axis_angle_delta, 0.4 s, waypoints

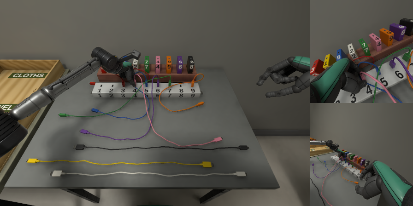R 423 -308 235, 3 58 -81, 91 33 27, 13, tips 15 27 124, 15 66 125, 6 44 74, -10 41 66, -21 39 59. L 646 99 55, -6 -28 -96, -100 1 6, 4, tips 15 -34 124, 16 -60 125, 7 -45 63, -11 -43 56, -22 -42 51. Base. Head 0 44. Camera 125 0 519, 65 0 -76, 0 -100 0

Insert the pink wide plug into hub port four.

right position: -0.1 0.0 0.1; rotation: -0.42 0.59 -0.69 0.1; gripper: 1.3; thumb: 0.0 0.0 0.0; index: -0.1 0.1 0.0; middle: 0.0 0.0 0.0; ring: 0.0 0.0 0.0; little: 0.0 0.0 0.1
left position: -0.2 0.0 0.6; rotation: -0.94 0.22 -0.28 0.2; gripper: 0.0; thumb: 0.4 -3.6 -1.8; index: 0.7 3.6 -1.9; middle: 0.0 0.0 0.0; ring: 0.0 0.0 -0.1; little: 0.0 0.0 0.0
base: 0.0 0.0 0.0
